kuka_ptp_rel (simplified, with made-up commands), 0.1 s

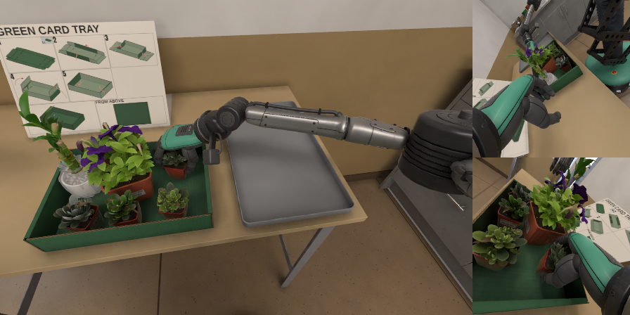R joints 80 31 -88 90 90 -36 -20, 519 63 850, 6 20 -98, 31 93 21, 45, tips 16 14 125, 21 75 125, 4 74 125, -13 75 121, -27 73 109. L joints 70 61 -38 53 105 -111 -96, 483 471 963, 0 -7 -100, 2 100 -7, 37, tips 15 -21 124, 21 -73 126, 4 -73 125, -12 -73 121, -27 -75 109. Torso joints 233. Base. Head -10 40. Camera 143 -15 1282, 66 -13 -74, -17 -98 2

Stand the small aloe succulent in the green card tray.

R: PTP_REL {A1 -0.33, A2 -0.13, A3 -0.01, A4 -0.32, A5 0.01, A6 0.18, A7 -0.36}
R: GRIP(30.4)
R: SET_thumb({thumb_x 0.3, thumb_y -7.0, thumb_z 1.5})
R: SET_index({index_x 0.1, index_y 2.7, index_z 0.5})
R: SET_middle({middle_x -0.2, middle_y 2.6, middle_z 0.6})
R: SET_ring({ring_x 0.3, ring_y 1.1, ring_z 0.5})
L: PTP_REL {A1 0.04, A2 -0.04, A3 -0.02, A4 -0.06, A5 -0.04, A6 -0.01, A7 -0.01}
